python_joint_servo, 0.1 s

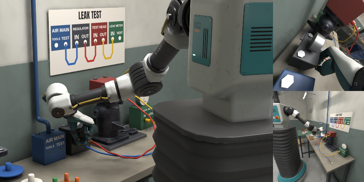R joints -2 49 70 30 -105 143, 198 -645 854, -1 1 -100, -93 -36 1, 7, tips 12 35 124, 24 57 127, 6 56 126, -10 43 57, -22 42 52. Torso joints 452. Base. Camera 564 889 1411, -35 -91 -22, -94 35 1
arm.servo_j([-0.040, 0.860, 1.215, 0.516, -1.832, 2.492])
arm.gripper.move(0.007)
arm.move_thumb(0.012, 0.035, 0.124)
arm.move_index(0.024, 0.057, 0.127)
arm.move_middle(0.006, 0.056, 0.126)
arm.move_ring(-0.010, 0.043, 0.057)
arm.move_little(-0.022, 0.042, 0.052)
torso.move(0.452)
base.move(0.000, 0.000, 0.000)

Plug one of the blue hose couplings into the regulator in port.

arm.servo_j([-0.042, 0.857, 1.213, 0.514, -1.828, 2.488])
arm.gripper.move(0.025)
arm.move_thumb(0.015, 0.023, 0.124)
arm.move_index(0.024, 0.071, 0.126)
arm.move_middle(0.006, 0.070, 0.125)
arm.move_ring(-0.010, 0.041, 0.065)
arm.move_little(-0.021, 0.040, 0.057)
